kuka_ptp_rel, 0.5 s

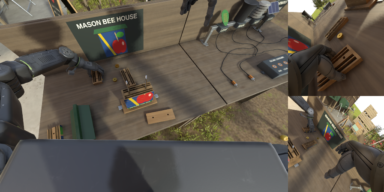R joints 136 52 -109 108 112 -63 15, 483 -147 401, 0 0 -100, 76 64 0, 74, tips 13 -4 105, 17 83 105, 3 82 105, -11 82 102, -23 80 90. L joints 78 50 -107 60 139 -53 -86, 566 315 13, 0 0 -100, -30 95 0, 55, tips 13 -3 105, 18 -71 105, 3 -71 106, -11 -70 102, -23 -71 92. Torso joints 714. Base. Camera 119 1 566, 47 1 -88, 1 -100 0

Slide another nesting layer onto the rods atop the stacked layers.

R: GRIP(74.3)
L: PTP_REL {A1 1.11, A2 0.69, A3 -0.16, A4 1.23, A5 -0.57, A6 -0.47, A7 0.90}
L: GRIP(37.6)
L: SET_thumb({thumb_x 1.5, thumb_y -20.9, thumb_z -5.2})
L: SET_index({index_x -0.3, index_y 13.0, index_z -1.7})
L: SET_middle({middle_x 0.3, middle_y 7.4, middle_z -1.3})
L: SET_ring({ring_x 0.7, ring_y 3.1, ring_z -0.4})
L: SET_little({little_x 0.1, little_y 1.8, little_z 0.1})
